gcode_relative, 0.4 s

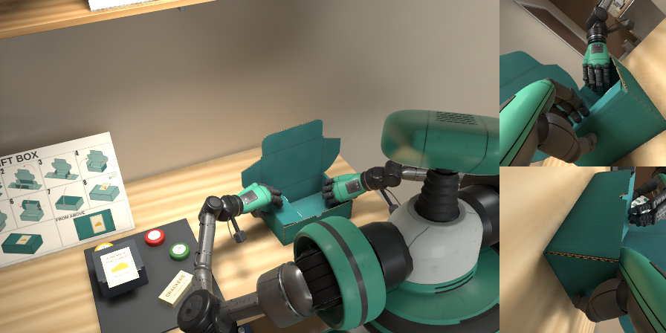R 521 -119 884, 71 0 -70, 0 100 0, 4, tips 14 38 124, 20 57 123, 5 58 124, -12 58 121, -28 59 109. L 503 102 937, 26 -53 -81, 1 84 -55, 24, tips 16 -28 123, 21 -68 125, 4 -66 125, -12 -63 121, -27 -65 109. Base. Camera -448 554 1912, 73 -30 -61, -41 -91 -4

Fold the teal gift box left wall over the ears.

T1 G91 G1 X0.0 Y0.0 Z0.0 A0.0 B0.0 C0.0 S0.0
T2 G91 G1 X3.1 Y-4.0 Z-10.8 A13.3 B-6.3 C2.5 S26.5
T2 M100 (thumb) 0.1 2.3 -0.1
T2 M100 (index) 0.0 -1.7 -0.1
T2 M100 (middle) 0.0 -1.4 -0.1
